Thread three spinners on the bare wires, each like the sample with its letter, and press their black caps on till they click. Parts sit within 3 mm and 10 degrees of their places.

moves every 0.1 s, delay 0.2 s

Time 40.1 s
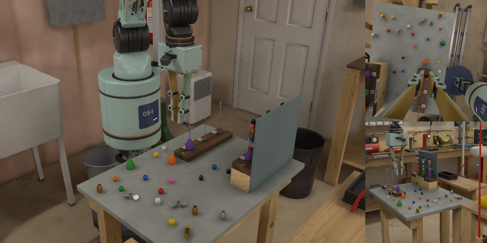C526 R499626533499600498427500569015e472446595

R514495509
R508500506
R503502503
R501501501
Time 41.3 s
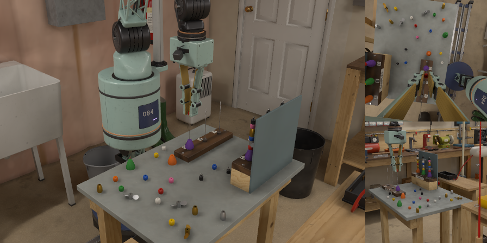C526 R507625539500600500427500568015e475444600

R500533500
R500536501
R500533500
R500526500
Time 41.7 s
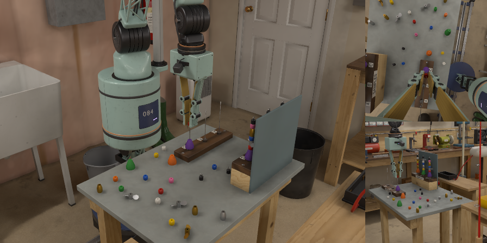C526 R507636539500600501427499568015e479449593

R500517501
R500510500
R500504500
hold
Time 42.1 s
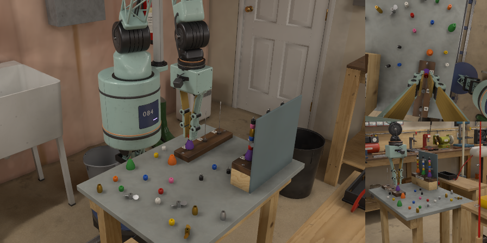C526 R507647539500600500427500568015e484455584

hold
hold
R500500500500500500515
hold
hold
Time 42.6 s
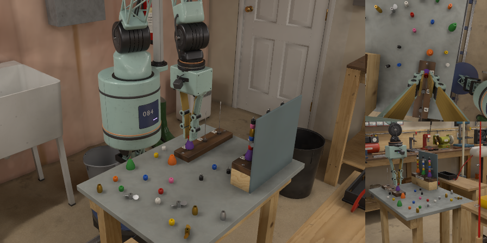C526 R507647539500600500427500568015e484456583

hold
hold
hold
R500494500
R500485500
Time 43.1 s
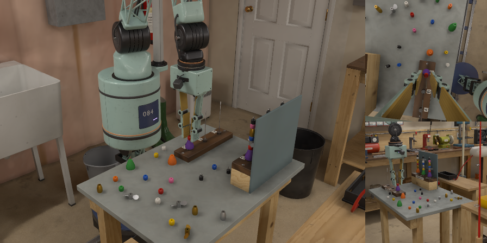C526 R507647539500600500427500568030e484456583

R499471500
R500459499
R499452498
R499451494
